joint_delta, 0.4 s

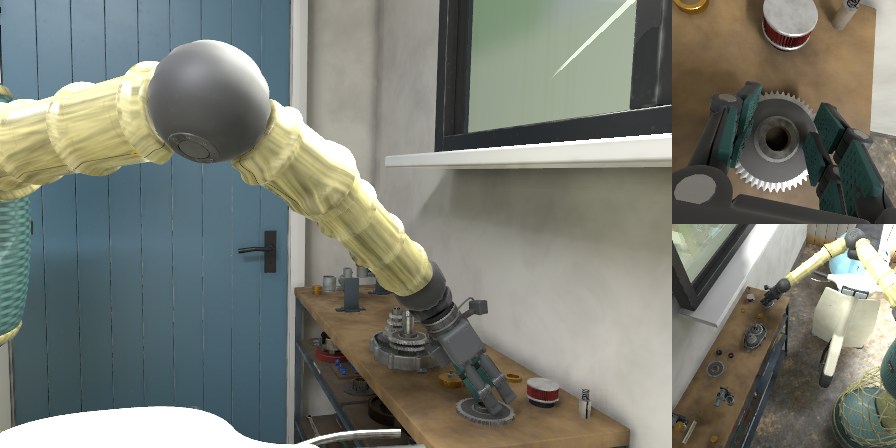R joints 124 73 27 96 57 40 72, 754 -703 39, 51 -28 -81, -49 -87 0, 51. Torso joints 734. Base. Camera -21 -1199 401, 65 76 -9, 76 -65 2

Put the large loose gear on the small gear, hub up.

R499499501502498501503475 B500500500
